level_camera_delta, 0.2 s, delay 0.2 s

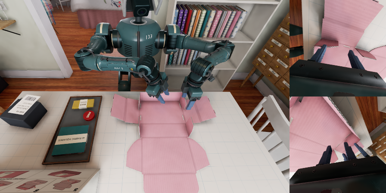R 111 473 432, 47 88 4, 46 -28 84, 40. L 226 502 433, 0 100 1, 8 1 -100, 70. Base. Camera 584, 2 74 68, 100 -3 0

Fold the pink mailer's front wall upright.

R505506551474451498500 L501507498498500500499 B500500500
